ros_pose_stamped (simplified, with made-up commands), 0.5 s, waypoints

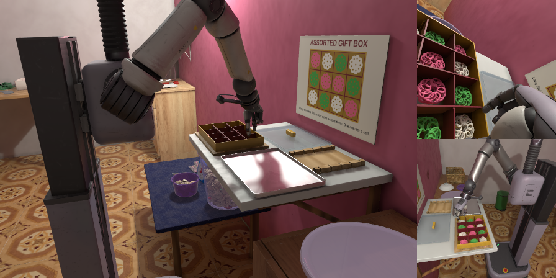R 462 91 59, 0 0 -100, 66 75 0, 27, tips 13 12 105, 13 66 105, 5 36 62, -8 34 55. Base. Camera 102 -879 382, 20 93 -32, 97 -22 -4
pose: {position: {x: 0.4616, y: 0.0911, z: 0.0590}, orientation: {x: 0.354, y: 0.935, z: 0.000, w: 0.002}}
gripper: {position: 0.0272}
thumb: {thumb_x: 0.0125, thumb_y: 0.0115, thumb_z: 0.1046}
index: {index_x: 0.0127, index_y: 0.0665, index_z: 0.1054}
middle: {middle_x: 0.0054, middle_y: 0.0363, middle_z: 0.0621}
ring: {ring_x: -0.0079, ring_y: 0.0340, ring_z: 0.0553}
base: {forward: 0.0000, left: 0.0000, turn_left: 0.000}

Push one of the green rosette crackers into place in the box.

pose: {position: {x: 0.4598, y: 0.1435, z: 0.0459}, orientation: {x: 0.358, y: 0.934, z: -0.003, w: -0.002}}
gripper: {position: 0.0153}
thumb: {thumb_x: 0.0126, thumb_y: 0.0198, thumb_z: 0.1046}
index: {index_x: 0.0127, index_y: 0.0583, index_z: 0.1055}
middle: {middle_x: 0.0054, middle_y: 0.0363, middle_z: 0.0631}
ring: {ring_x: -0.0089, ring_y: 0.0340, ring_z: 0.0554}
